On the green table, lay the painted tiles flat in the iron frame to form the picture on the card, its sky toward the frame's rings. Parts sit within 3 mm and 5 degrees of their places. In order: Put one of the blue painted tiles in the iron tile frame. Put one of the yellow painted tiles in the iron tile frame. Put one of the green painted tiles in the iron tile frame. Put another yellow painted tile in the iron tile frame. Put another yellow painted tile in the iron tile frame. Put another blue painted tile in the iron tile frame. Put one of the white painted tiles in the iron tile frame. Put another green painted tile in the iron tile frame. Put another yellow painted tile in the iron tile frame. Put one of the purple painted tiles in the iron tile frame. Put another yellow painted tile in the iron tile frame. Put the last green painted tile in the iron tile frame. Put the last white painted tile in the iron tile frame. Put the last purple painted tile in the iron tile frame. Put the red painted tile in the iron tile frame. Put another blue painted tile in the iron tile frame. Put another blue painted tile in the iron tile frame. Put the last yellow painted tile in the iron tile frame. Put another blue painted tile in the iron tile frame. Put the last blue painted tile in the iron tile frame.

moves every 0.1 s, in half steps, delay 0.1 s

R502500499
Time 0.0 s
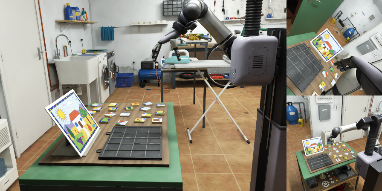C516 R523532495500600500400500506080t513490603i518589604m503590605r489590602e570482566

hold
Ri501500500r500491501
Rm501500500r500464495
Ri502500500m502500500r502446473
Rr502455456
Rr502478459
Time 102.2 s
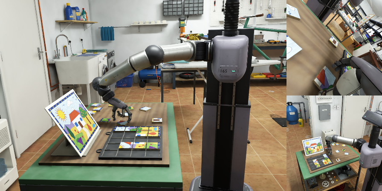C516 R470609526500600500596500473063t513501605i520577605m505577605r492534555e511532520

R503512500
hold
hold
hold
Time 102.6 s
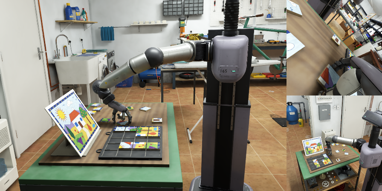C516 R470612526499600500596501473063t513501605i520577605m505577605r492534555e511534520

Rt500504500i500496500m500496500
Rt500511500i500489500m500489500
Rt500502500i500499500m500499500
Rt500506500i499498500m500497500r500500499
Rt500510499i499496500m500495499r500500497
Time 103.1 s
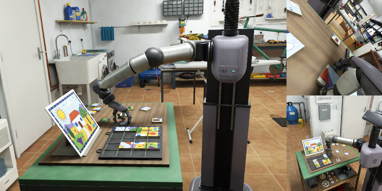C516 R470612525499600500596501473051t513507605i520571606m505571605r492534555e511534520

Rt500513499i499493500m500493499
Ri500493500m500493499
Rt501511499i500493499m500493499r500500498
Rr500500498
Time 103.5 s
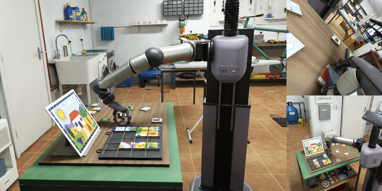C516 R470612525499600500596501473046t513511605i520569606m505570605r492534552e511534520

Rr500500498
R501498502r500500498
Re492490509
Rr500501498e486480520
hold
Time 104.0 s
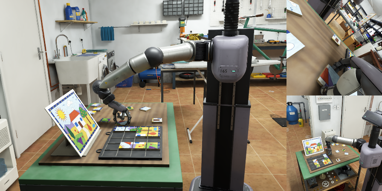C516 R470612526500600500596501473045t513511605i520569605m505569605r492534549e511533520

R503496500
R503484500e481458530
R503472497500502500500r500501499e485444532
R503460495498512501500e493442522
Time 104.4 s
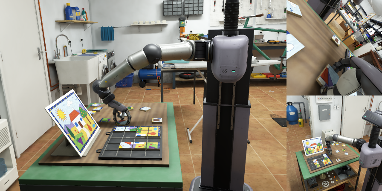C516 R470611526500600501596501473045t513510605i520569605m505569605r492535548e509530522

R506456489501524502500
R508458482501542502500
R509466477501556502500
R510474472501568502500
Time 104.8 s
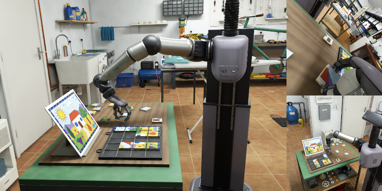C516 R471604523499600501591501458045t513510605i520569605m505569605r492536547e509520525

R512482468503576503500
R512488465503578503500
R512494465503580503500
R511496467503580503500
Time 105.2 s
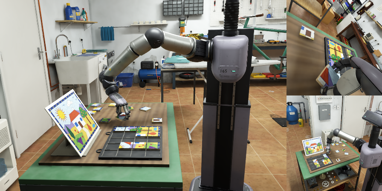C516 R472601518498600503564504423045t513510605i520569605m505569605r492536547e512513523

R512498468503580503500e526458491
R512496468504580502500e531460487
R514496467503580500500
R512496465503582500500
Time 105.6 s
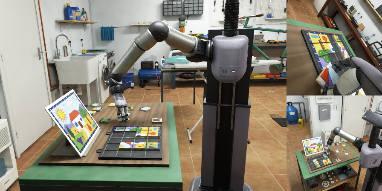C516 R474601512499600506521506402045t513510605i520569605m505569605r492536547e517506521

R512498465503582500500
R511498467504580499500
R512498468504580499500
R511498467504580499500
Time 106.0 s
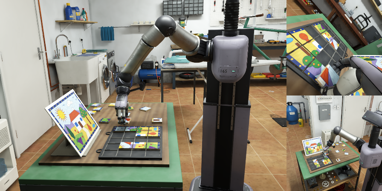C516 R475601507503600508473508404045t513510605i520569605m505569605r492536547e524501516

R511498467504580499500
R512498468504580499500
R512498468503580497500
R512498468502580499500
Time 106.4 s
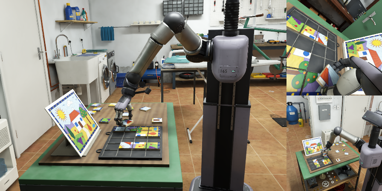C516 R477601501508599508432511428045t513510605i520569605m505569605r492536547e533498511

R511498467502580499500
R512498468503580497500
R512498468502578496500
R510504472500572497500
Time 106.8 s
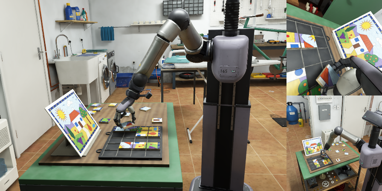C516 R479602495512599504406513467045t513510605i520569605m505569605r492536547e537495510

R509512477500564497500
R509520479502550499500
R507522486502536499500
R505516493
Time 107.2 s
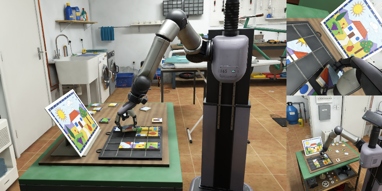C516 R480604491514599499401514503045t513510605i520569605m505569605r492536547e535495512

hold
hold
hold
R504506502501500502500
R507516502504500505500
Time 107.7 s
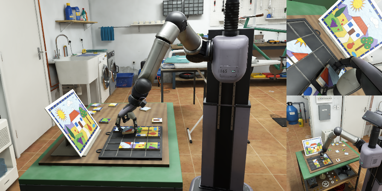C516 R480606490515599499401515508045t513510605i520569605m505569605r492536547e535497510

R507520502
R504516499
hold
R501502502
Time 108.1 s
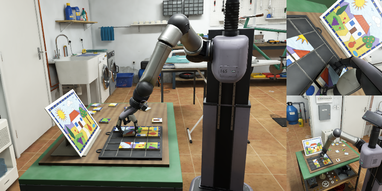C516 R481609490513599501401513509045t513510605i520569605m505569605r492536547e537500507

hold
hold
hold
R503498500502500499500
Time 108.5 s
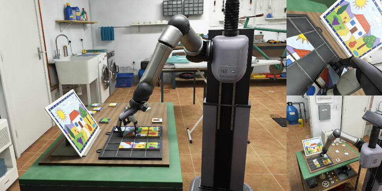C516 R481609490513599501401513509045t513510605i520569605m505569605r492536547e537501507

R501500502
hold
hold
hold
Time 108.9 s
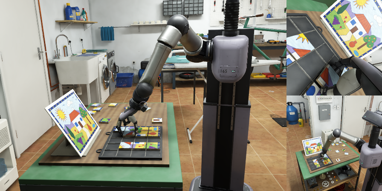C516 R481610491514599501401513509045t513510605i520569605m505569605r492536547e536501507

R503498500t500506500i500497500m500497500
Rt499500500i500499500m500499500
Rt500498500i500502500m500502500
Rt500497500i500503500m500503500
Rt500497500i500504500m500504500
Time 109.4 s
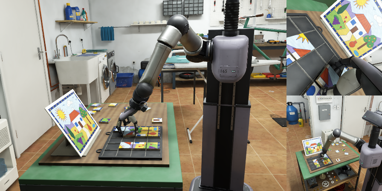C516 R481610490514599501401513509049t513508605i520570605m505570605r492536547e536501507

Rt500493500i500507500m500507500r500499502
Rr500499504
Rr500499504
Rr500499505
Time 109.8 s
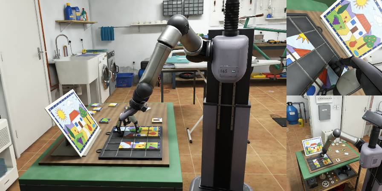C516 R481610490514599501401513509060t513503605i520576605m505576605r492535549e536501507

Rr500499504
Rr500499504
Rr500500502
R501490502
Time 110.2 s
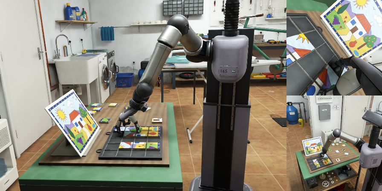C516 R481610490514599501401513509063t513501605i520577605m505577605r492534554e536501507

R501474502
R499460511501500502500
R495454531
R487460561500502503500
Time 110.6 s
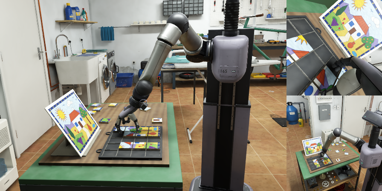C516 R481606491513599501401513509063t513501605i520577605m505577605r492534555e536498509

R478474591500504503500
R470488616500504503500
R466496635500506506500
R462498649500506506500e493526485
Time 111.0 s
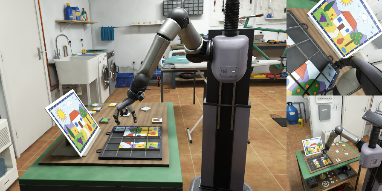C516 R477602504512599501401512510063t513501605i520577605m505577605r492534555e537494512

R461496653500506506500
R461496653500506506500
R462498655500506506500
R461498656501508507500
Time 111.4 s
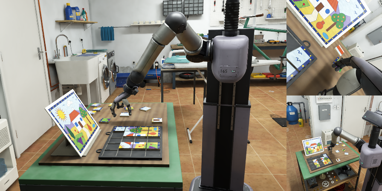C516 R470601529509600500401509513063t513501605i520577605m505577605r492534555e533499510

R461498656501508507500e426542537
R461498656501506507500e423544548
R459498654501506507500e420542564
R461498653501506507500e421540577
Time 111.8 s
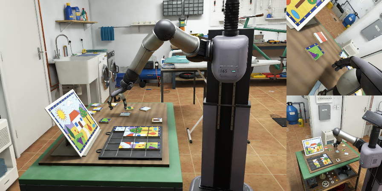C516 R463602556506600500402506517063t513501605i520577605m505577605r492534555e522506516

R462500655500506506500e423542588
R464506648500506506500e431542591
R468514637501506504500
R472522614501506504500
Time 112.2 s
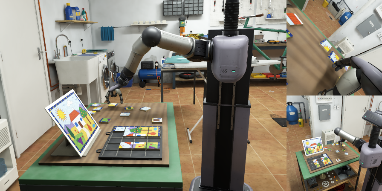C516 R456602582503600499402503520063t513501605i520577605m505577605r492534555e508512530

R478526588501504504500
R487522559
hold
hold
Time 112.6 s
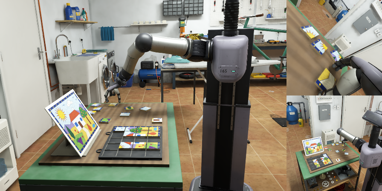C516 R451606599501600500403501523063t513501605i520577605m505577605r492534555e502519543

hold
hold
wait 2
R500500497
hold
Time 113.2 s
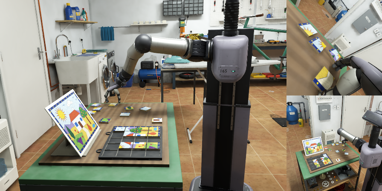C516 R451607600500600500403500523063t513501605i520577605m505577605r492534555e501519544

hold
hold
R500510500
R501522502500500503500
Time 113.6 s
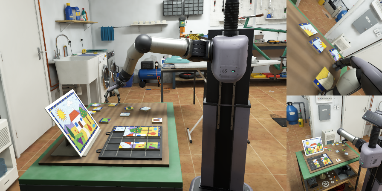C516 R451607600500600500403500523063t513501605i520577605m505577605r492534555e501519544

R501526502
R502520499
R502512499
hold
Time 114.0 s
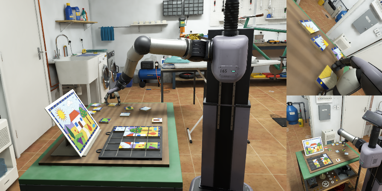C516 R451611600499600500403499523063t513501605i520577605m505577605r492534555e500521545

hold
hold
Rt500503500i500495500m500496500
Rt500511500i500488500m500488500
Ri500489500m500489500
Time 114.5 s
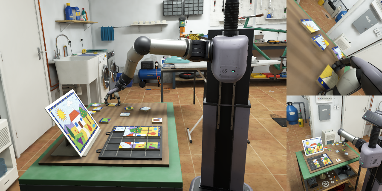C516 R451612600499600500403499523060t513502605i520575605m505576605r492534555e500522546

Rt500509500i500495500m500495500
Rt500499500
Rt500503500i500497500m500498500
Rt500508500i499495500m500495499r500500498
Rt500511499i499494500m500494499
Rr500500497
Rt501511499i500494499m500494499
R502496499t501511499i500493499r500500498
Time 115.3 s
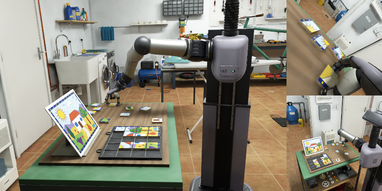C516 R451612600499600500403499523046t512509605i520567606m505567605r492534553e500522546

R502486499r500500498
R505474496
R511462480t501512499r500500498
R520456459502498499500
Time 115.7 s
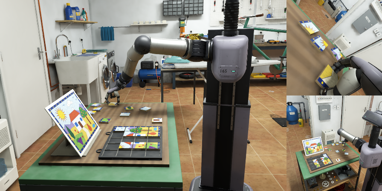C516 R451609600499600500403499523045t513509605i520567605m506567605r492534551e501521545

R532458430500498497500r500501498
R544464404500496497500
R554474382
R560482368500496497500r500501498
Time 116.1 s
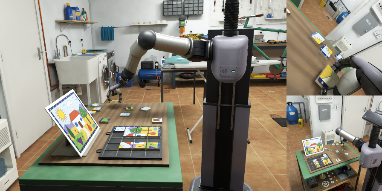C516 R456603588500600500402500522045t513509605i520567605m506567605r492535549e505515535

R562490361499496496500e578468401
R564496357499494496500e585470408
R565498359499494496500e593474414
R565498359499494496500
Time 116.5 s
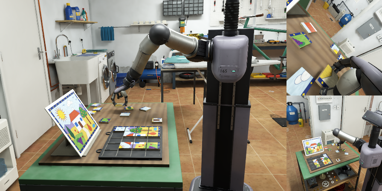C516 R466601564502600500402502519045t513509605i520567605m506567605r492536547e518509518

R565498359499496496500
R565498359499496496500
R565498359499494496500
R565498359
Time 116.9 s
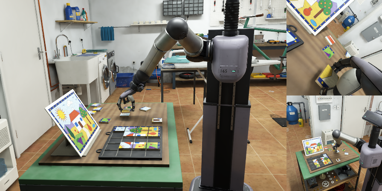C516 R477601539504600499401504517045t513509605i520567605m506567605r492536547e535504506

R564498360499494496500
R563498358
R563498358499494496500
R564498357
